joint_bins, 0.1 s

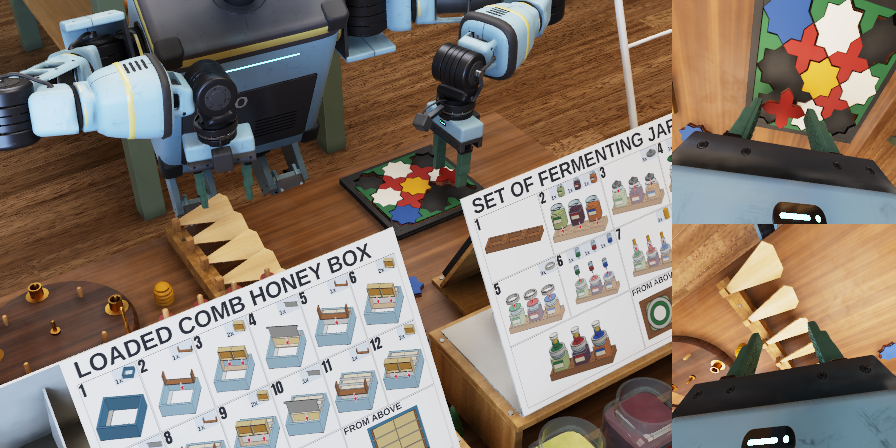R joints 142 37 -98 132 -73 83 100, 354 -124 131, 0 -1 -100, 14 99 -1, 64. L joints 121 74 -91 136 91 -85 -20, 369 287 59, 2 -8 -100, -99 -13 -1, 59. Torso joints 357. Base. Camera 1719 -412 1132, -74 26 -62, 37 93 -6

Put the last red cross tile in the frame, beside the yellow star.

127 128 128 128 127 128 128 149 131 127 120 131 125 132 131 131 129 128 128 128
